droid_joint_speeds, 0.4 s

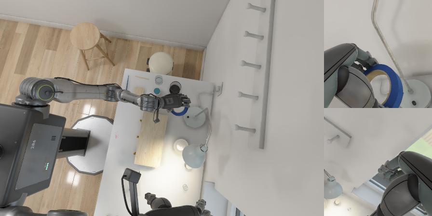R joints 123 11 34 14 -116 24, 710 3 913, 0 0 -100, 100 0 0, 114, tips 18 -13 147, 25 124 148, 5 125 149, -15 125 145, -33 123 122. L joints 25 18 110 -4 -84 35, 725 355 289, 33 1 -94, -85 -42 -31, 100, tips 17 4 148, 25 -112 150, 4 -116 149, -15 -112 145, -33 -112 127. Torso joints 841. Camera 647 145 1422, -2 17 -99, 99 17 1

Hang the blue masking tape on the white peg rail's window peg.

[0.00, 0.00, 0.00, 0.00, 0.00, 0.00, 0.00, 0.000, 0.000, 0.000, 0.000, 0.000, 0.000, 0.000, 0.000, 0.000, 0.000, 0.000, 0.000, 0.000, 0.000, 0.000, 0.09, -0.19, 0.27, -0.34, 0.27, 0.06, 0.26, 0.000, 0.000, 0.000, 0.000, 0.000, 0.000, 0.000, 0.000, 0.000, 0.000, 0.000, 0.000, 0.000, 0.000, 0.000, 0.000]
